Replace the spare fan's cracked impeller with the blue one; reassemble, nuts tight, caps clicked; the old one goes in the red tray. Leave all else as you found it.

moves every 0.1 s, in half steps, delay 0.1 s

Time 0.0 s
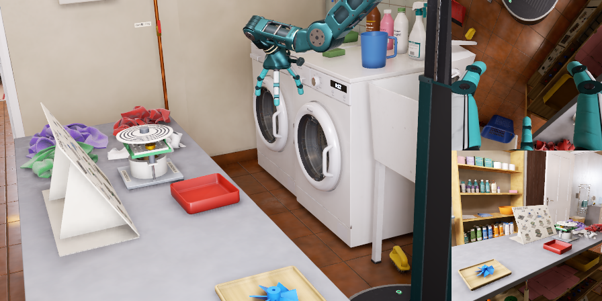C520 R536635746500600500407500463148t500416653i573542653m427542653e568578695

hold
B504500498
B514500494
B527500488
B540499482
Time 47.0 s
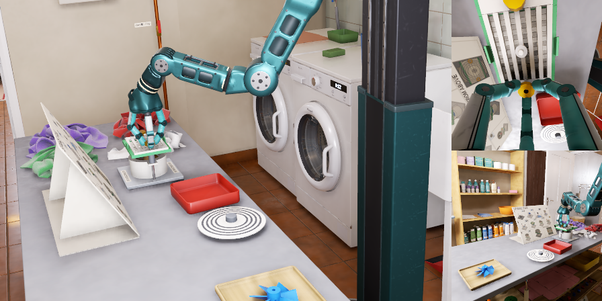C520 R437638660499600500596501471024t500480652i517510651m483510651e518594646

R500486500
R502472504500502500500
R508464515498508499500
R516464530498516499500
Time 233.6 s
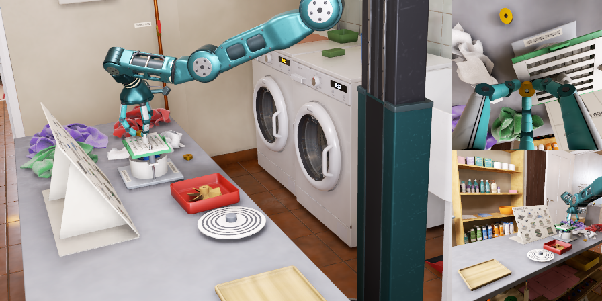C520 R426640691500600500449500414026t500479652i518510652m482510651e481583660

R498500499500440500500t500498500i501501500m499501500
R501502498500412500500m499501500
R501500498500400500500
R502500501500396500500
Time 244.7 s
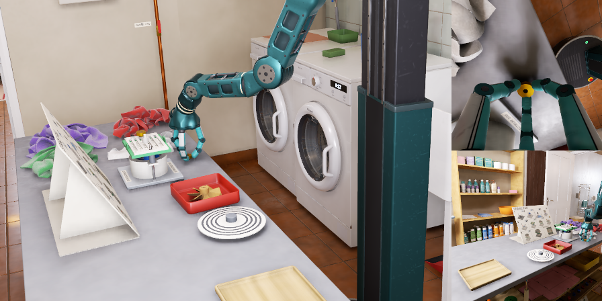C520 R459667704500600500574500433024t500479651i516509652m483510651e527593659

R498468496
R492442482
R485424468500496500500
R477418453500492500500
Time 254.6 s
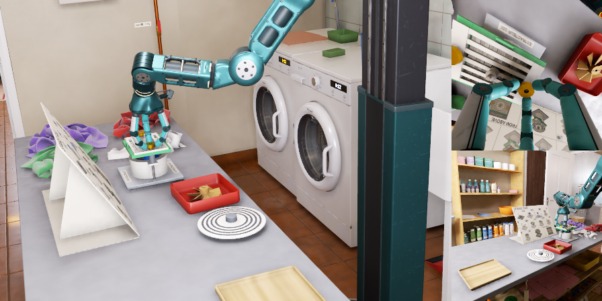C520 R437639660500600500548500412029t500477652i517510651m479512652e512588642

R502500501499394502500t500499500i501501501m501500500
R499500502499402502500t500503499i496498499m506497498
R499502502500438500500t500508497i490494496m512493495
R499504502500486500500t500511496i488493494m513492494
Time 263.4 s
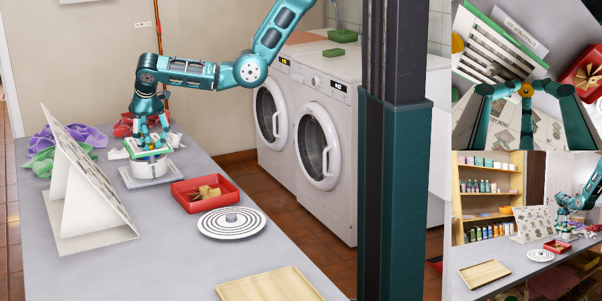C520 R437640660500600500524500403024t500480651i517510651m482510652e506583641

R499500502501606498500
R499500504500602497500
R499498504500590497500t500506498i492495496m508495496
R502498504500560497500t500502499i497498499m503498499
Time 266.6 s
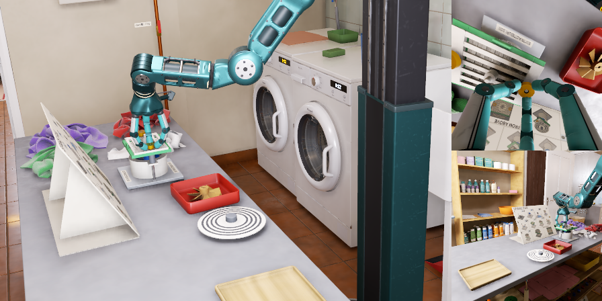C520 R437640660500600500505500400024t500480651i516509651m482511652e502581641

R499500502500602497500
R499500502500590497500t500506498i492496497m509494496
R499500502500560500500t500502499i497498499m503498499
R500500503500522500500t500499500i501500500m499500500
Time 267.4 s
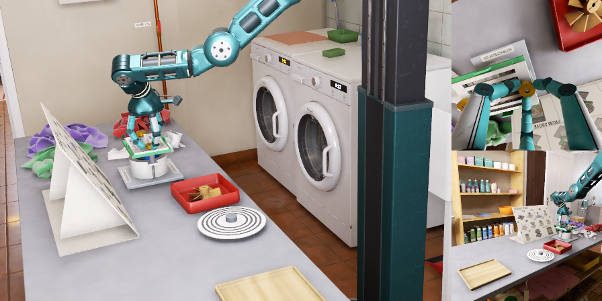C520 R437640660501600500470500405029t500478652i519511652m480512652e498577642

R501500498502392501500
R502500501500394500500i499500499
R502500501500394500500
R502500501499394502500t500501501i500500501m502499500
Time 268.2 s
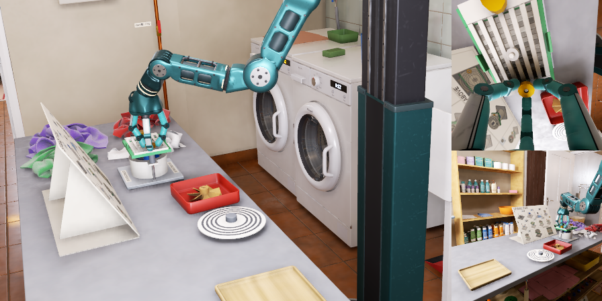C520 R437640660500600500594500467026t500478652i518510652m481511652e519592646

R502500501498542499500t500508497
R502500501498586499500t500507497
R500500500500604500500t500506498i491495496m511494495
R500500500501606498500t500507497i490494495m512493494
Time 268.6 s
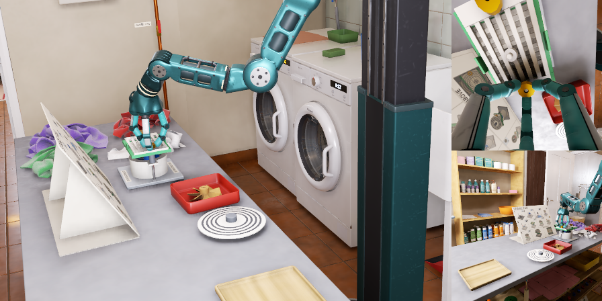C520 R437640660500600500575500434024t500479651i517510651m482510652e515589643

R500500500501606498500
R499500502501608498500
R500498503500606500500
R500498503500606500500
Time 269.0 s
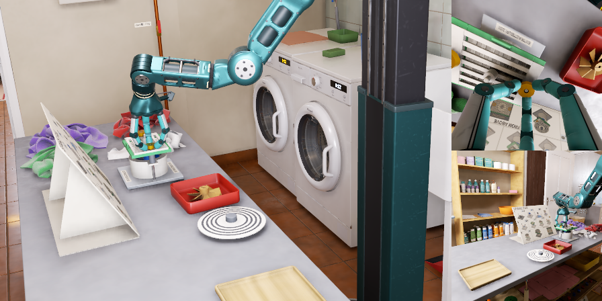C520 R437640659500600500504500400024t500480651i517510651m482510652e502580641

R500498503500602500500
R500498503500590500500t500505498i492496497m509495496
R502498501498560499500t500502500i497498499m503498499
R503498503498528499500t500499500i500500499m499500500
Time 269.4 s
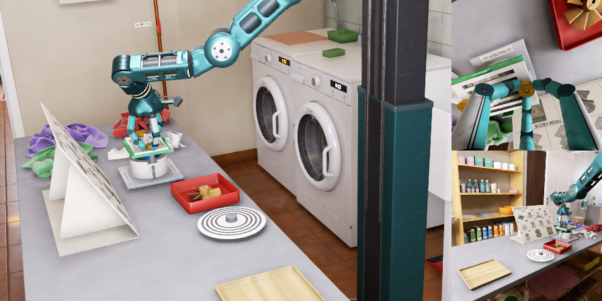C520 R437640660500600501439500421025t500480651i517510652m482510652e490568643

R502498501498510499500t500498500i501500500m499501500
R502500501i501500499m499501499
hold
hold
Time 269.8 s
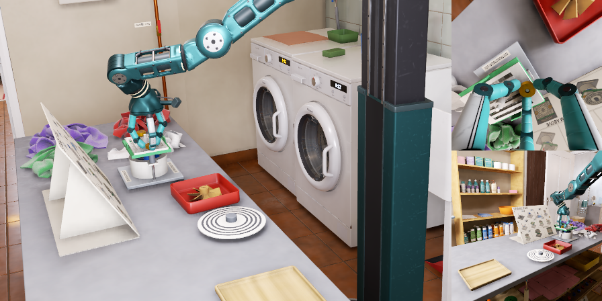C520 R437640660501600500433501426029t500478651i520511652m480512652e489566644

R498500499499454502500
R498500499499410502500
R501500498500394500500
R501500498502394501500i498499500
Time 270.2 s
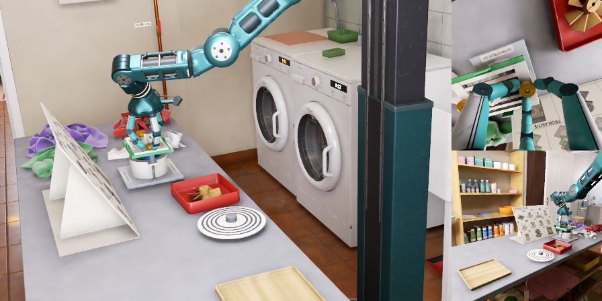C520 R437640660500600499469500405030t500478651i520512651m480512651e498577642

R503502500502394501500
R502502501500394500500t500499501i501501501m499501501
R500500500500394500500t500499500
R500500500500392500500t500500501i499500501m500500501
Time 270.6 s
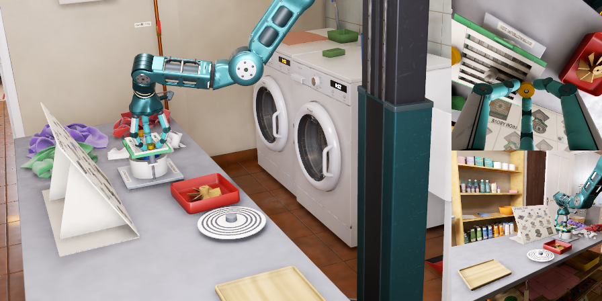C520 R437640660501600500547500412030t500477652i519511652m479512652e512588642

R502500501499394502500t500500501i499500500
R502500501500402503500t500503499i495497498m505497498
R502502501500438503500t500502500i499499500m503498500
R499502502499486502500t500504499i495497499m504498499
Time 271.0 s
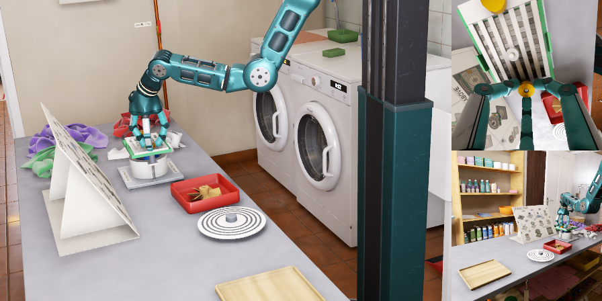C520 R437640660500600501594501467027t500478652i518510652m481511652e519592646

R500502500498542499500t500507498i492495497m508495497
R501502498498584499500i491495496m509495496
R500502497500602500500t500506497m509495495
R500502497501606498500t500506497i491495495m510494495
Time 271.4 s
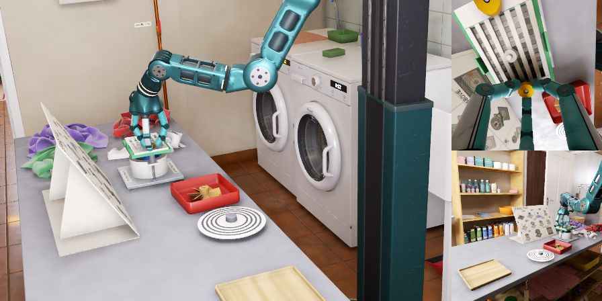C520 R437640660500600500575500434024t500480652i516509652m482511652e515589643

R498500499501608498500t500507497i490495495
R498500499501608498500i489494494m512493494
R497500500501608498500t500508497
R497500500501608498500
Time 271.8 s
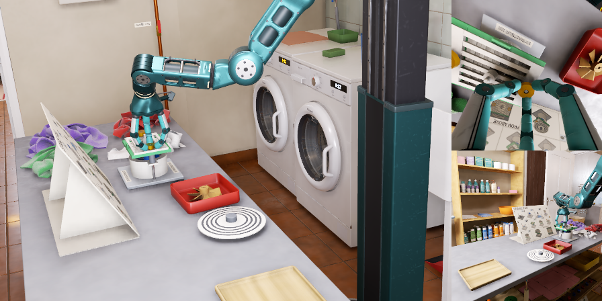C520 R437641660500600500505500400024t500480651i516509651m482511651e502581641

R497500500501602498500
R499498502501592498500t500506498i491495496m509495496
R499498502500560500500t500502499i497498499m503498499
Rt500499500i501500500m499500500
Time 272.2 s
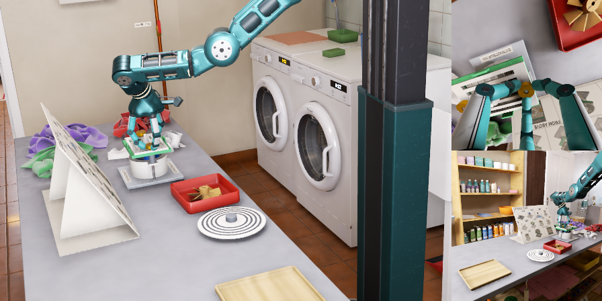C520 R437641659500600500439500421024t500480652i516510651m482511651e490568643

R497500503498468499500t500499500i501501500m499501500
R499500502498420499500t500498500i501501500m498501500
R500500500500396500500
R503500500502394501500i500500499
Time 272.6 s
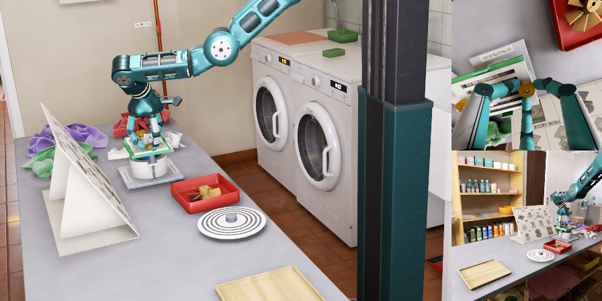C520 R436641660500600499470500405028t500478652i519511652m480511652e498577641

R503500500502394501500
R502500501500394500500
R502500501500394500500m501500500
R502502501500394500500t500501501i500500502m501500501
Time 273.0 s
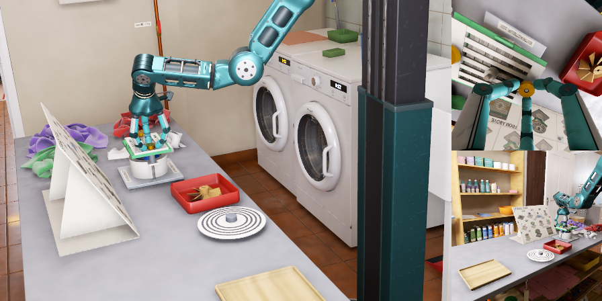C520 R437640660501600500548500412029t500477652i519511651m479512652e512588642

R502502501500394500500t500501500i500500501m501500500
R500500500500402503500t500505499i494497498m506496498
R500500500500438503500t500510496i488493494m512493494
R500500503500486500500t500510496i488493494m512493494
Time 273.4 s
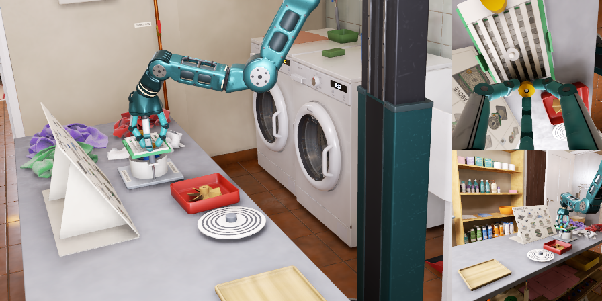C520 R437640660500600500594501467026t500479652i518510652m481511652e519592645

R502500501498542499500t500510496i488493494m512493494
R502500501500584500500
R502500501500604500500
R502500501501608498500
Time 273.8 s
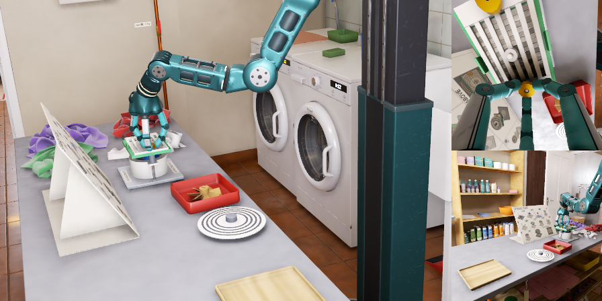C520 R437641660500600500575500434024t500480651i517510651m482510651e514589643

R500500500501606498500
R500498500500606500500
R500498500500606500500
R500500500501606498500
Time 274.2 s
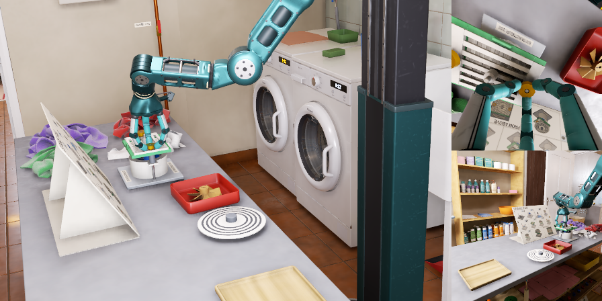C520 R437641660500600500504500400024t500480651i517510651m482510651e502580641

R500498500501602498500
R502498501500590500500t500506497i491495496m509495496
R502498501500560500500t500502499i497498499m503498499
R502498501500528500500t500499500i501500500m499500500
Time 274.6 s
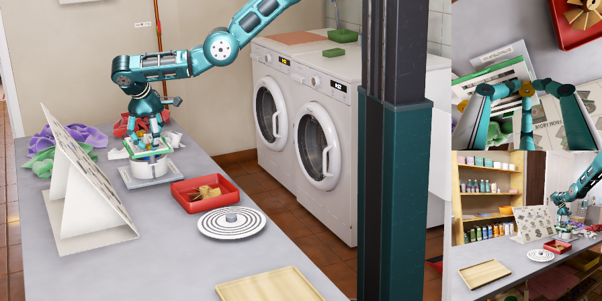C520 R437641660500600500439500421024t500480651i517510651m482510651e490568643

R502498501498510499500t500499500m499501500
Rt500498500i501501500m498501500
Rt500498500
hold
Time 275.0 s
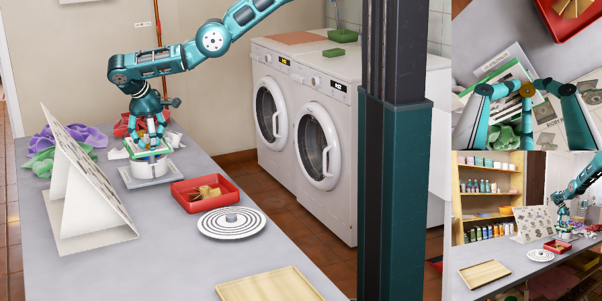C520 R437640660501600500433500426029t500478652i519511652m480512652e488566644

R498500499500492500500
R498500499500454500500m501500500
R498500499499416502500
R503500500502398501500
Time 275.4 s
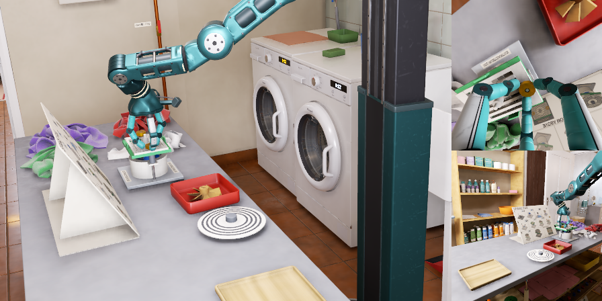C520 R436641660501600499452500412030t500477652i520511652m480512651e494573642

R503500500502394501500i500500499
R503500500500394500500
R502502501500394500500t500499500m499500500
R502502501500394500500
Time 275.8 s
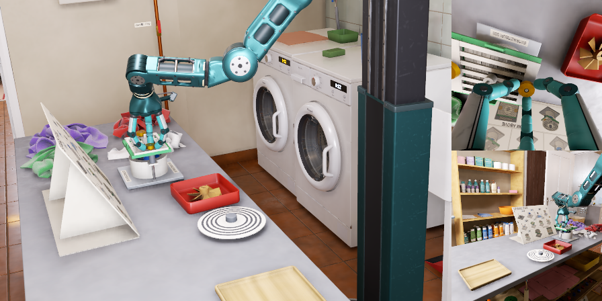C520 R437640660501600500529500404029t500477652i520511651m480511652e509586642

R500500500499394502500
R502500501499392502500i501501501
R502500501500400503500t500499500i502501501m499501500
R500500500500438503500t500499501m498501501
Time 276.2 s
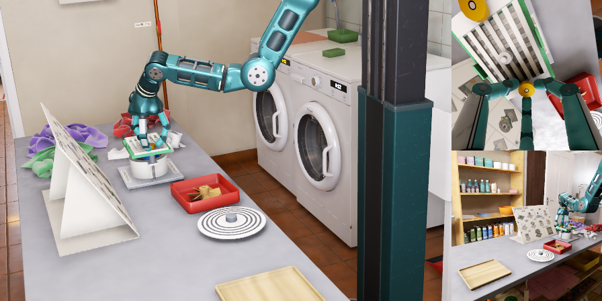C520 R437640660500600500589500454031t500476652i520512651m480512652e518591645

Rt500499501
Ri501501501
R500502500t500502500i499499500m502499500
Rt500505500i497498500m504498500
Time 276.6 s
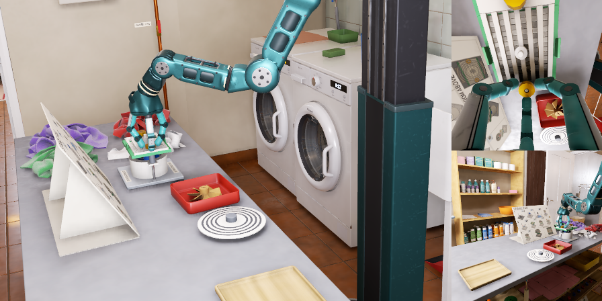C520 R437640660499600500596501471034t500475653i522513652m478513652e519592646

Rt500505500i496498500
Rt500504500i496498500m504498500
R500502500t500503498i496498498m504497498
Rt500509496i489494495m512493494
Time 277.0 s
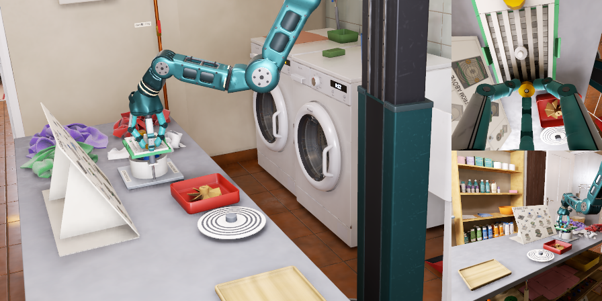C520 R437640660499600500595501470026t500479653i519511652m481511653e519592646

R500500500500506500500t500514493i483490490m518490490
R500500500500544500500
R501500498500586497500
R501500498501606498500t500513494m518490490
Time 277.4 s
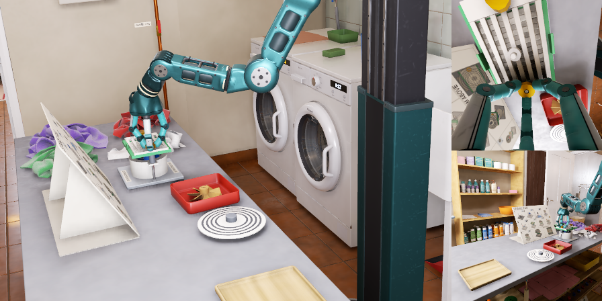C520 R437641660500600500581500441023t500480652i517510651m483510652e516590644

R498500499500610500500
R498498499500610500500
R498498499501610498500
R498498499501604498500
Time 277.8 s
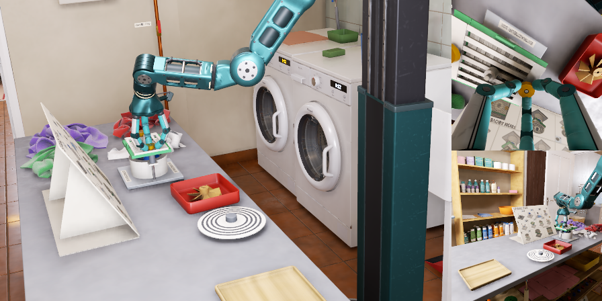C520 R437641660500600500512500401023t500480652i517510651m483510652e505583641

R499498502501592498500
R500498503501558498500
hold
Rt500514493m516490491
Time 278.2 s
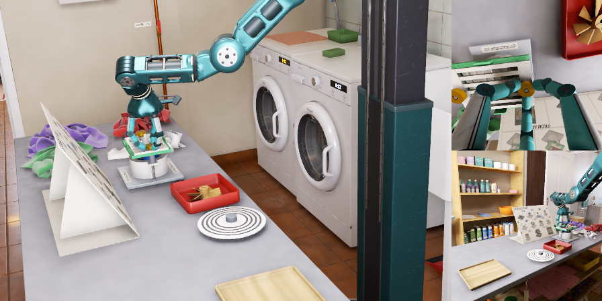C520 R436641659501600501468501405023t500480652i517510651m483510651e496575641

hold
R503498503499502502500t500511495i488493494m512492494
R503498503499508502500t500504498i496498498m504497498
R503496503500510500500t500499500i501500500m499500500
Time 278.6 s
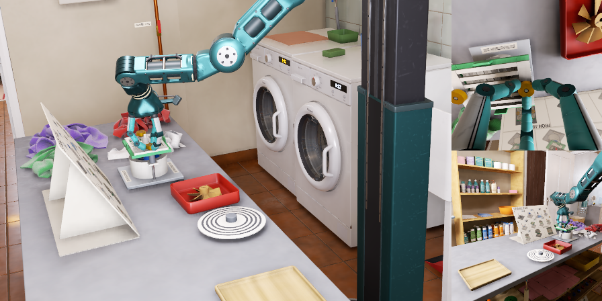C520 R436641659500600500466500406024t500479652i517510651m483510652e496575642

R502484504t500499500i501501500
R498470509
R490456526499488502500t500499500m501499499
R483452546499476502500t500495500i504502500m496502500
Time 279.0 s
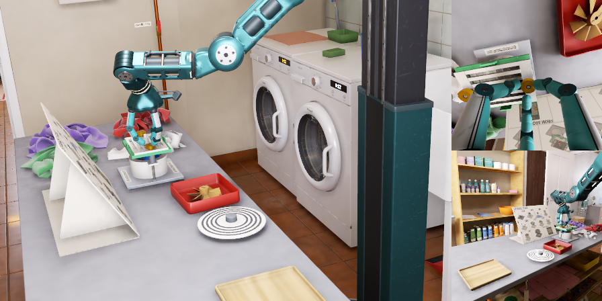C520 R436635662500600501467500406026t500478652i518510651m482510652e496575643

R477460562500470500500t500494501i505503501m494503501
R472470571500464500500i505503501
R472476574500462500500t500497500i504502501
R474480575500464500500m498501500
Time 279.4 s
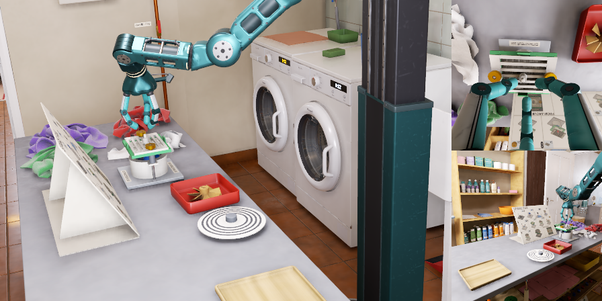C520 R431628677500600500492500400038t500472653i523513652m477513652e494572650

R476486570500466500500
R478500561502470501500
R486520541502480501500
R493536520502488501500
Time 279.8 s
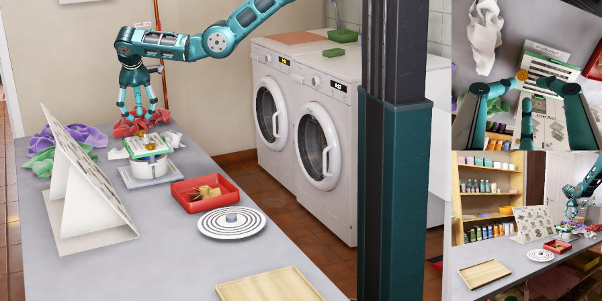C520 R426628690501600500514500401040t500472652i524514652m476514652e492568657

R498530506
R497518500
R498510499
R500506500
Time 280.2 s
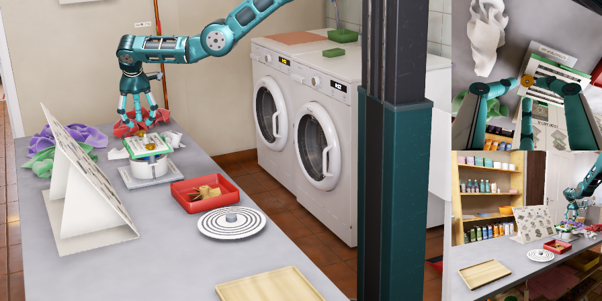C520 R425632691500600501516501401040t500472652i524514652m476514652e492568657

hold
R500502500
hold
hold
